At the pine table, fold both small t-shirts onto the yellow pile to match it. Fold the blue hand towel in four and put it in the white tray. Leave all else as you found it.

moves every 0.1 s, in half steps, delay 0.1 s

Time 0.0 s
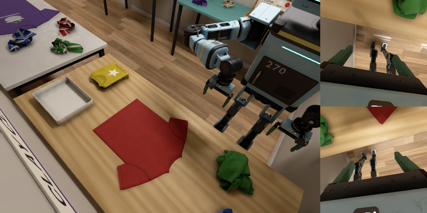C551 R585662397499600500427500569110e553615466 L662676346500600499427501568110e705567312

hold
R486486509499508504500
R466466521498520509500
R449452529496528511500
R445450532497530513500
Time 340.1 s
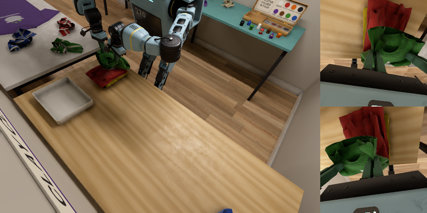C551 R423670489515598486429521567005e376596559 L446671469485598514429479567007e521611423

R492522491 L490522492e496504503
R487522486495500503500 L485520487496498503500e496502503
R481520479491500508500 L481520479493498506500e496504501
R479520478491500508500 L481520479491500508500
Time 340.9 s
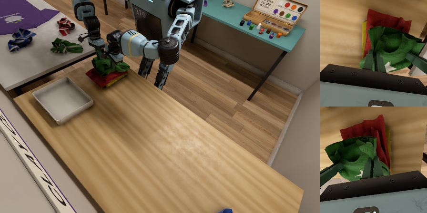C551 R417679482508597478427521565005e377600557 L440679463478597507430479568007e520614424

R490514490495500505500 L490514490495500505500
R490516490493500506500 L490514490495500505500
R492514491495500505500 L492514491495498505500
R495508495496500503500 L495510495
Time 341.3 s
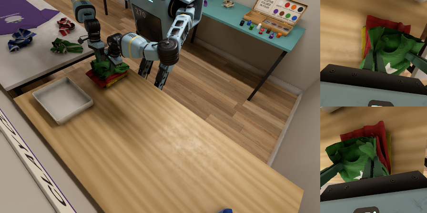C551 R415682480504596474427521565005e377602557 L438682461474597503431479570007e520616424

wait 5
R500500500
hold
hold
R498506498 L498506498
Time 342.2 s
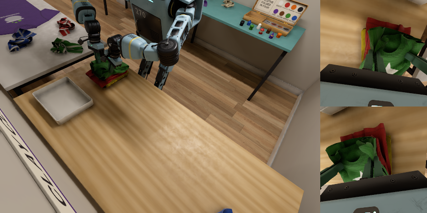C551 R414683480504596473426521565005e377602557 L437683460473596502431479569007e519616425

R496514499502498500500 L497512496
R496518499 L496516499
R495516497 L494516499502500500500
R496514499 L496516499
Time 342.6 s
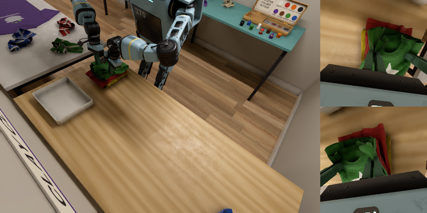C551 R413686479504596474426520564005e378604556 L436687460474596503431479569007e519618425

R496516499502500498500 L495516497502500498500
R496516499504500497500 L496516499502500498500
R498518498503500495500 L498518500503500495500
R498520498503500495500 L498520500505500495500
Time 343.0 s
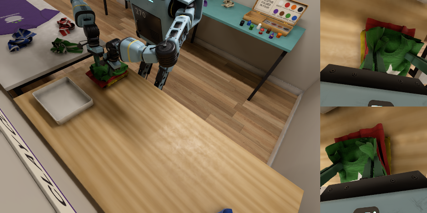C551 R412689479506597476427521565005e378606556 L436690460476597504431480569007e518620426

R500520500505500495500 L498520498505500495500
L500512500
hold
hold
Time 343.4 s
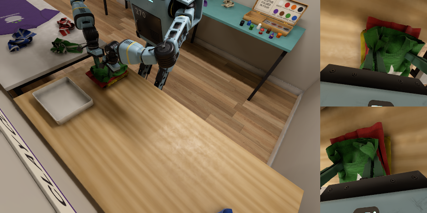C551 R412692479508597478427521565005e378608555 L436692459478597507430480569007e517621427

hold
hold
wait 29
R496502503500500500510 L502502498500500500505
R493500506500500500519 L503500495500500500517
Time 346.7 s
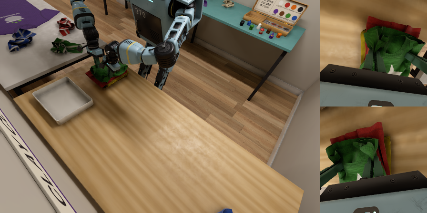C551 R412692479508597478427521566005e378608555 L436692459478597507430480569011e517621427

R493500507 L505500495e505492497
R493498506500498500511 L507498493500500500510
R493498506 L509498492
R491500508500500500510 L509500492500500500510
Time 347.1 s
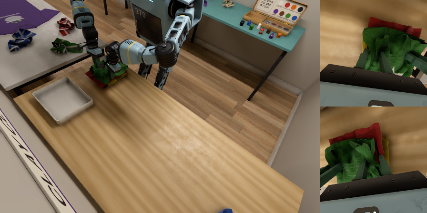C551 R411692480508597478427521565034e378608557 L437692458478597507430480569034e519620426

R491498508 L507498493
R491496508 L509496492
R491494508 L511494492
R490492510 L510492490
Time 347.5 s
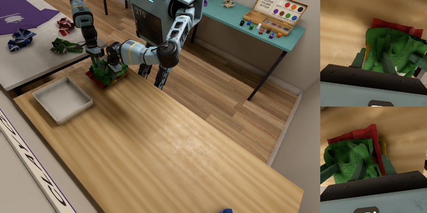C551 R409691482508597478427521565044e377607559 L439692456478597506430480569044e521620425

R488492511 L510492490
R488492511 L512492489
R488492511 L512490489
R488488511e496484509 L510486490
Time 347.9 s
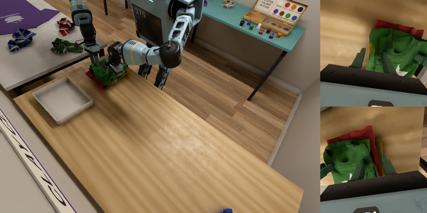C551 R407689484508597478427521565044e375606562 L441690454478597506430480569044e524618424

R488472511504500497500e494476511 L512474489504500497500
R490456512505500497500 L514458489505500497500
R491450514505500497500 L514450491505500495500
R492448512505500495500 L513448493505500495500
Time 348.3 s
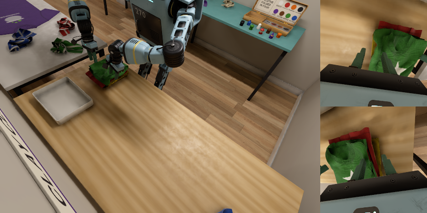C551 R404681487510598480428521566044e374600566 L444682452480598509430479568044e527614422

R498442513505500495500 L513442502505500495500e509466492
R507434513503500495500 L512434508503500495500e507462494
R513432514504500497500 L513432514503500495500e505464495
R513432514504500497500 L515432515504500497500e507466496
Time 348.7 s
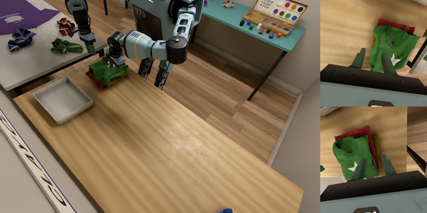C551 R405669490513598483428521566044e373594569 L447670453483598512429479567044e529607421

R515434515505500497500 L515432513504500497500
R513432512504500497500 L511432512504500497500
R508460509 L508462509
L503488504
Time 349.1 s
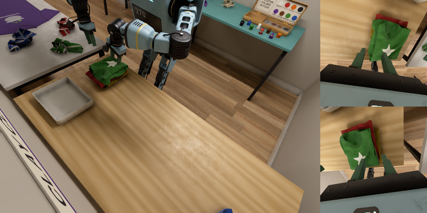C551 R408655493515598485429521567044e373588572 L449656455484598514429479567044e530601420

hold
hold
hold
hold
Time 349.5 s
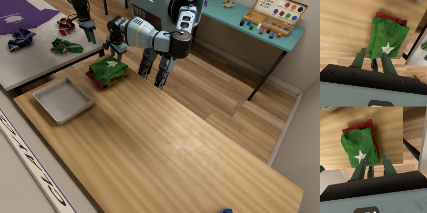C551 R408655493515598485429521567044e373588572 L450655456485598514429479567044e530601420

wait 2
B501502500
B501504501
B501506502
B502508502
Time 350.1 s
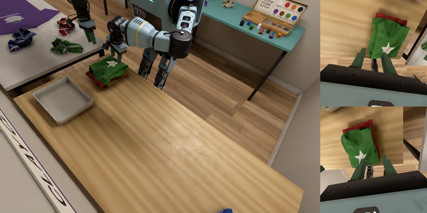C551 R408655492515598485429521567044e374588570 L450655455485598514428479567044e531601419

B503511503
B503513503
B504514504
B504516504
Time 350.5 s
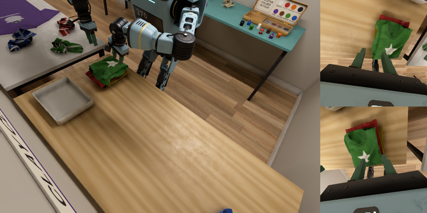C551 R411655487515598486428521566044e377588564 L454655450485598514428479566044e535601415

B504518505
B505520505
B506522506
L500500498 B506524506
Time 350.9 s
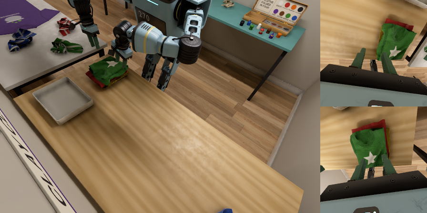C551 R417655478515598486427521565044e381588555 L460655442484598514427479565044e542601408

B506525506
B507527507
B507528508
B507530508
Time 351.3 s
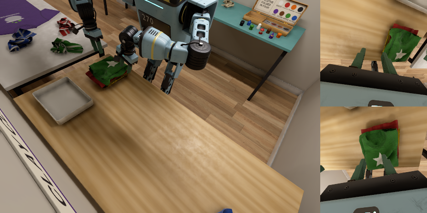C551 R424655467515598486426521564044e388588542 L468655432484598514426479563044e551601399

B508531508
B508533508
B508534509
B509535509
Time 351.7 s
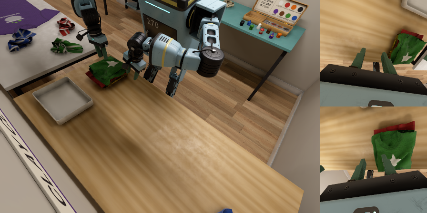C551 R434655453516598486424521562044e396588527 L478655419484598513424479562044e563601388

B509536509
B509537509
B509538510
B510539511
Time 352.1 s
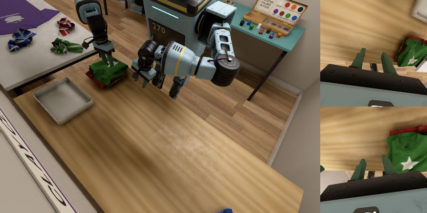C551 R446655437516598487422521560044e405588511 L491655405483598513422479559044e576601376

B510540511
B510540510
B510540510
B510541510
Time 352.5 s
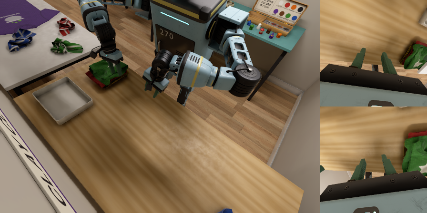C551 R459655421517598487421521557044e416588493 L505655389483598512421479557044e591601363

B510541511
B510541511
B510541511
B510541510
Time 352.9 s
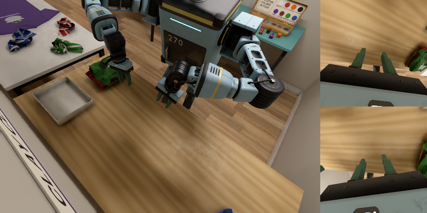C551 R473655404517598488419521555044e428588474 L520655374483598512419479554044e607601351

B510541510
B510541511
B510541511
B510540510
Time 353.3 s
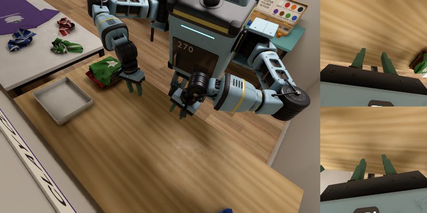C551 R487655388517598488417521552044e440588457 L536655359482598511417479552044e624601339

B510539510
B510538510
B509538510
B509537510
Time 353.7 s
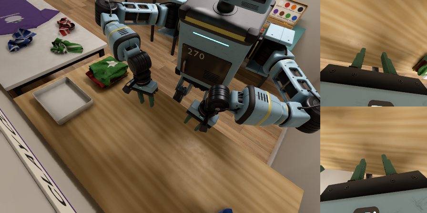C551 R502655373518598489416521549044e453588440 L551655346482598511416479549044e639601328

B509536509
B509535509
B508533509
B508532509
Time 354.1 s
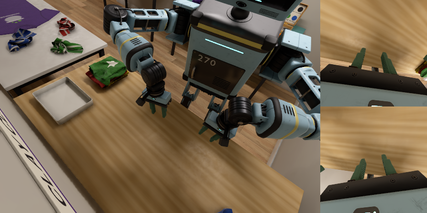C551 R515655359518598490414521547044e464588426 L565655334482598510414479547044e654601319

B508531508
B507530507
B507528507
B506526507
